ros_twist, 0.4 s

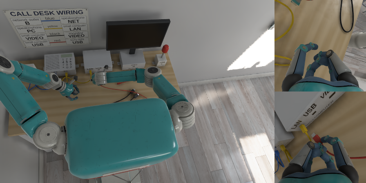R 482 59 53, 48 10 -87, -87 -9 -49, 0, tips 0 13 105, 11 0 122, 0 -15 78, -12 0 123. L 367 189 89, -5 -52 -85, -34 -79 50, 0, tips 0 -13 105, 17 0 123, 0 15 78, -17 0 123. Base. Camera -165 91 1196, 40 -22 -89, -21 -97 15

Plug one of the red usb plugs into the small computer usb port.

right_twist: {linear: {x: 0.017, y: 0.013, z: -0.028}, angular: {x: -0.04, y: -0.05, z: -0.25}}
right_gripper: {position: 0.000}
right_thumb: {thumb_x: 0.000, thumb_y: 0.000, thumb_z: 0.000}
right_index: {index_x: 0.000, index_y: 0.000, index_z: 0.000}
right_middle: {middle_x: 0.000, middle_y: 0.000, middle_z: 0.000}
right_ring: {ring_x: 0.000, ring_y: 0.000, ring_z: 0.000}
left_twist: {linear: {x: 0.003, y: 0.034, z: 0.001}, angular: {x: 0.10, y: 0.29, z: -0.03}}
left_gripper: {position: 0.000}
left_thumb: {thumb_x: 0.000, thumb_y: 0.000, thumb_z: 0.000}
left_index: {index_x: 0.000, index_y: 0.000, index_z: 0.000}
left_middle: {middle_x: 0.000, middle_y: 0.000, middle_z: 0.000}
left_ring: {ring_x: 0.000, ring_y: 0.000, ring_z: 0.000}
cmd_vel: {linear: {x: 0.000, y: 0.000}, angular: {z: 0.000}}
